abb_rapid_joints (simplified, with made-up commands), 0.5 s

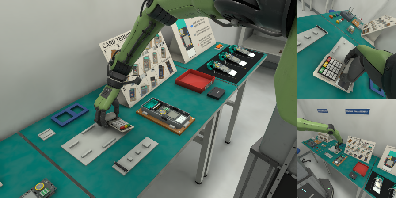R joints -58 65 59 38 56, 116 -600 853, -3 -1 -100, 98 18 -3, 44, tips 15 15 124, 23 74 125, 6 73 125, -10 42 60. Torso joints 838. Base. Camera 455 33 1443, -53 -63 -57, -76 65 0
MoveAbsJ [-57.9,64.9,58.6,38.0,55.9], v10, fine, tool0;
g_MoveTo 43.7;
Set_thumb [15.0,14.6,124.0];
Set_index [23.4,73.6,125.1];
Set_middle [6.2,72.9,125.2];
Set_ring [-10.1,41.5,59.6];
Set_torso [838.1];
Set_base [0.0,0.0,0.0];

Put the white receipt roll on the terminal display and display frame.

MoveAbsJ [-57.6,64.8,58.3,38.1,55.8], v10, fine, tool0;
g_MoveTo 45.5;
Set_thumb [15.0,17.1,124.0];
Set_index [23.4,76.9,125.1];
Set_middle [6.2,76.5,125.0];
Set_ring [-10.1,40.1,65.8];
